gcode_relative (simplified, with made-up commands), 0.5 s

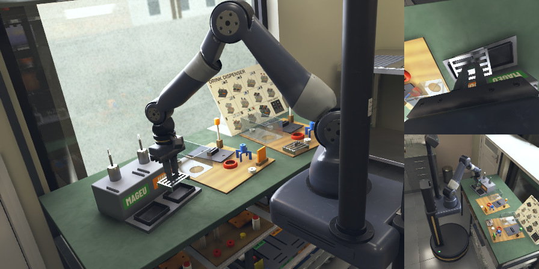R 484 256 122, 0 -1 -100, -19 98 -1, 17. Base. Camera -348 718 620, 75 -55 -37, -62 -77 -13

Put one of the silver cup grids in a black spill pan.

G91 G1 X13.4 Y83.1 Z-29.8 A0.2 B0.1 C2.2 S0.3
